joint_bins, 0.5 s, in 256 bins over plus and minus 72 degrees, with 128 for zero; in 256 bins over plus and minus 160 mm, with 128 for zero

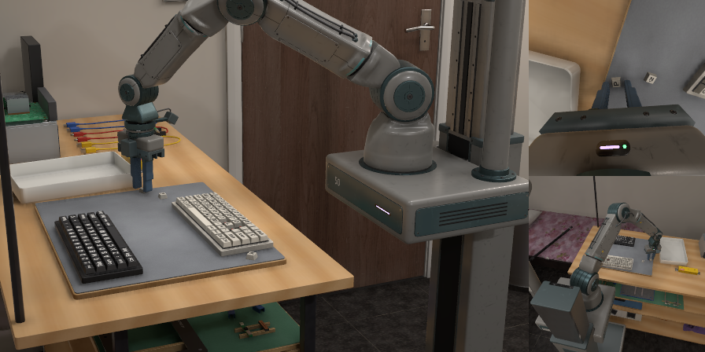R joints 15 54 -28 89 32 46 -81, 540 -320 32, 1 -1 -100, -42 91 -1, 27. Torso joints 526. Base. Camera 988 1479 646, -37 -88 -31, -92 39 0

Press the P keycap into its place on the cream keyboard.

128 129 128 128 128 128 128 0 128 128 128 128
